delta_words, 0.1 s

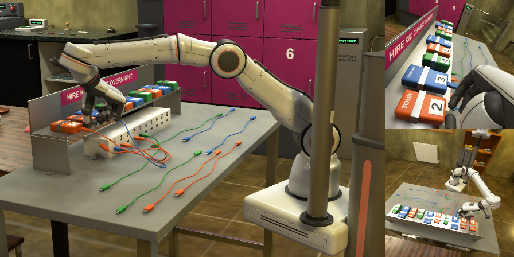R -306 459 1623, -21 96 17, 61 -1 79, 1, tips 22 52 153, 25 86 156, 9 62 104, -14 58 89, -30 56 80. Base. Camera 1401, 0 28 96, 100 0 0

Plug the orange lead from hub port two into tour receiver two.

R right 9 up 2 near 5 tipnear 1 ccw 4 tipright 1 open 7t504494502i499500500m499500502r500500503l500500502 B500500500
